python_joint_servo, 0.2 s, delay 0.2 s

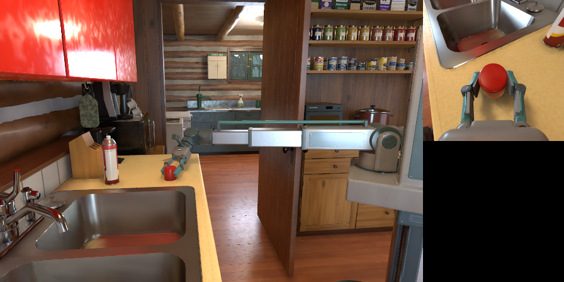R joints -18 89 206 147 59 -77 96, 805 454 945, -7 86 -50, 100 8 0, 50. Torso joints 591. Base. Camera 133 1309 1300, 47 -86 -20, -88 -48 0
arm.servo_j([-0.323, 1.545, 0.206, 0.147, 1.036, -1.348, 1.673])
arm.gripper.move(0.050)
torso.move(0.591)
base.move(0.000, 0.000, 0.000)

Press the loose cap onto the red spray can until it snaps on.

arm.servo_j([-0.335, 1.638, 0.207, 0.149, 1.002, -1.314, 1.808])
arm.gripper.move(0.040)
